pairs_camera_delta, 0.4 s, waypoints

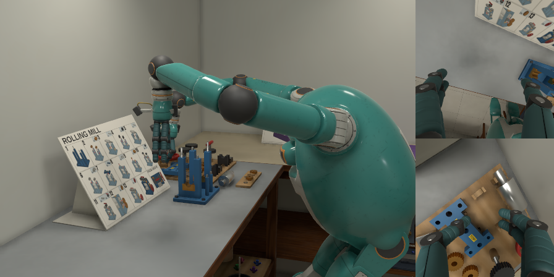R -179 69 1975, -25 92 30, -58 -39 72, 49, tips 0 -33 145, 12 32 146, -12 32 147. L -125 35 1416, 1 98 22, 7 -22 97, 126, tips 0 75 145, 12 -74 147, -12 -74 147. Base. Camera 1369, -1 -98 -22

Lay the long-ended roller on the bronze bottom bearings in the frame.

R: position x=-52 y=-1 z=+30 rotation rx=+8.4 ry=-25.6 rz=-5.5 grip=+1 thumb thumb_x=+0 thumb_y=+0 thumb_z=+0 index index_x=+0 index_y=-1 index_z=+0 middle middle_x=+0 middle_y=+0 middle_z=+0 | L: position x=+0 y=+0 z=+0 | base forward=+0 left=+0 turn_left=+0.0
